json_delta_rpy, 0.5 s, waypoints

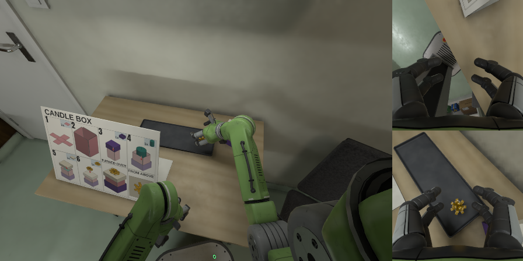R 561 -139 69, 58 34 -74, 50 -86 0, 60, tips 18 -38 147, 18 37 146, -18 37 146, -18 -38 147. L 241 40 45, 0 0 -100, 62 -78 0, 58, tips 18 37 137, 18 -37 137, -18 -36 137, -18 36 137. Base. Camera 103 -16 721, 58 -13 -80, -21 -98 0

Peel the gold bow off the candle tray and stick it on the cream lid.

{"right": {"position": {"x": 0.4, "y": -0.3, "z": -9.4}, "rotation": {"roll": 0.0, "pitch": 0.0, "yaw": 0.8}, "thumb": {"thumb_x": 0.0, "thumb_y": 1.7, "thumb_z": 0.0}, "index": {"index_x": 0.0, "index_y": -1.2, "index_z": 0.0}, "middle": {"middle_x": 0.0, "middle_y": -1.2, "middle_z": 0.0}, "ring": {"ring_x": 0.0, "ring_y": 1.2, "ring_z": 0.0}}, "left": {"position": {"x": 0.0, "y": -0.1, "z": 0.0}, "thumb": {"thumb_x": 0.0, "thumb_y": 0.1, "thumb_z": 0.0}, "index": {"index_x": 0.0, "index_y": -0.1, "index_z": -0.1}, "middle": {"middle_x": 0.0, "middle_y": 0.0, "middle_z": 0.1}, "ring": {"ring_x": 0.0, "ring_y": 0.3, "ring_z": 0.0}}, "base": {"forward": 0.1, "left": 0.0, "turn_left": 0.0}}
